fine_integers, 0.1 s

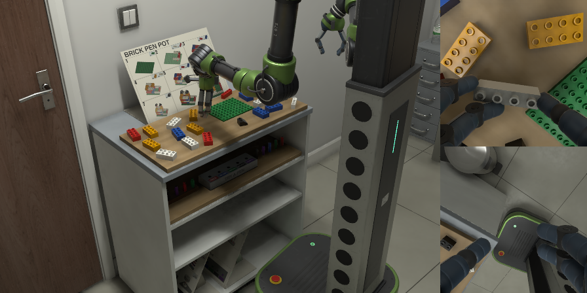R 286 -395 205, 0 0 -100, -87 -50 0, 46, tips 0 -32 145, 12 31 147, -12 31 147. L 496 116 86, 3 3 -100, 50 -87 -1, 43, tips 0 30 143, 12 -43 147, -12 -16 143. Base. Camera -683 1331 930, 58 -63 -51, -75 -66 -3
28646,-39512,20463,27199,-15687,-60,4603,0,-3213,14528,1151,3099,14656,-1152,3100,14655,49576,11555,8618,-30177,-8035,-574,4252,0,3024,14327,1152,-4287,14674,-1151,-1588,14320,0,0,0

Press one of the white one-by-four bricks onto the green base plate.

28640,-39510,20462,27205,-15691,-63,4611,0,-3208,14540,1152,3156,14649,-1151,3157,14648,51407,3578,8632,-30939,-4169,-884,2763,0,126,13270,1151,121,13375,-1152,-1605,14325,-7,-3,4
